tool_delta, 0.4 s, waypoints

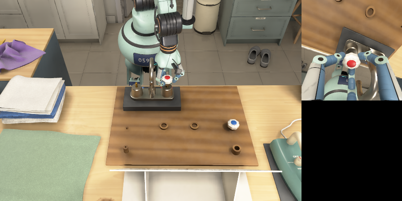R 46 743 811, 0 100 2, -99 -1 15, 36, tips 0 -26 145, 22 13 145, -24 13 146. Base. Camera 1738, -2 73 68, 100 3 0

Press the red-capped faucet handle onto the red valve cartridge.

R500500513500500500485t500530484i466481476m536478474
